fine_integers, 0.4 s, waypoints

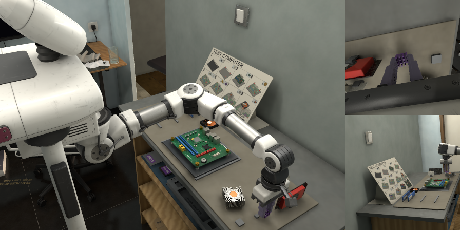R 654 -372 47, 1 0 -100, -100 -6 -1, 23. Base. Camera 84 -765 827, 42 72 -55, 86 -50 0
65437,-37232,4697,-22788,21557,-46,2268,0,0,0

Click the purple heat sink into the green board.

66143,-28863,8406,-22683,21659,-44,0,-19,2,2
